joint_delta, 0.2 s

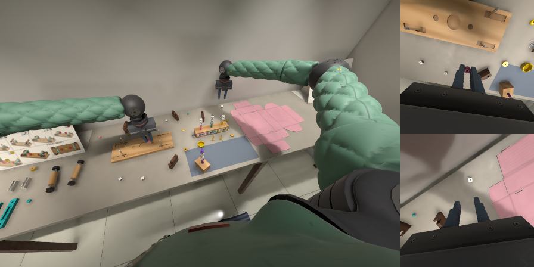R joints 87 49 -102 77 -89 76 -134, 905 -436 122, -1 0 -100, -31 -95 0, 31. L joints 90 42 -104 123 82 -79 81, 617 98 163, 0 0 -100, -1 -100 0, 14. Torso joints 722. Base. Head -17 49. Camera 140 -25 698, 62 -20 -76, -30 -95 0

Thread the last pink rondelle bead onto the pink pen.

R468481505439497474486500 L499443517467513491522495 T498 B500500500 E500500
